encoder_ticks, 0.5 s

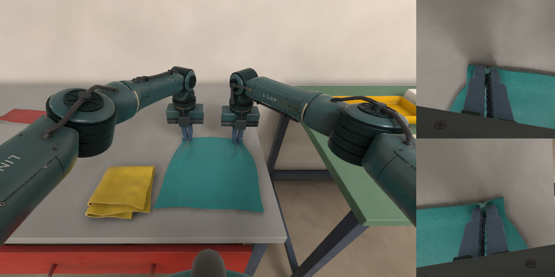R joints 82 7 -89 42 -96 84 -143, 615 -95 191, 1 0 -100, -3 -100 0, 5. L joints 87 -4 -113 25 111 -78 25, 628 69 191, 0 -1 -100, -3 -100 1, 5. Torso joints 324. Base. Head 0 41. Camera 112 0 635, 75 0 -66, 0 -100 0
2979,2129,1038,2521,955,2999,416,5,3043,2004,759,2331,3308,1162,2334,5,324,0,0,2048,2049,2518

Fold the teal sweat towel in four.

2995,2180,1035,2635,942,2995,474,6,3099,2087,751,2530,3280,1218,2441,0,324,0,0,2048,2049,2518
